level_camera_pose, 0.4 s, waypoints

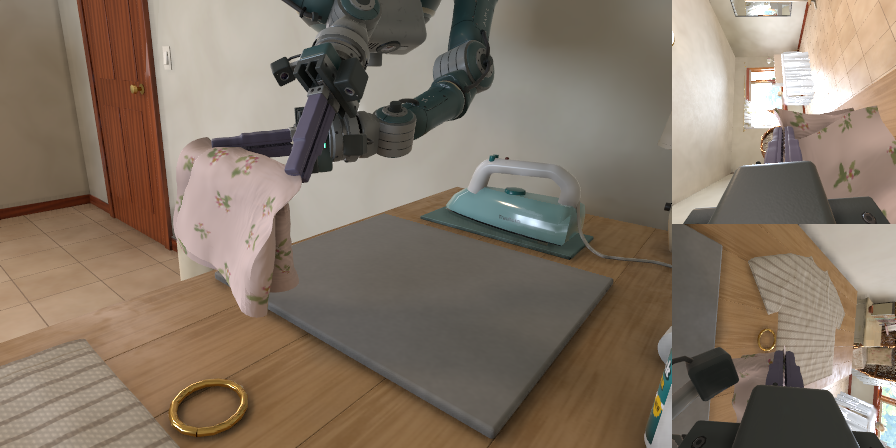R -36 99 455, -25 70 -67, -51 -69 -52, 2. L -141 98 554, -97 8 -25, 7 100 7, 2. Camera 318, 1 33 94, 100 -2 0
R491525364475570433449431448002 L465525388403508475507600507002

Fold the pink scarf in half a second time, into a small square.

R498527367474570433450431448005 L472527392403508476507600507002
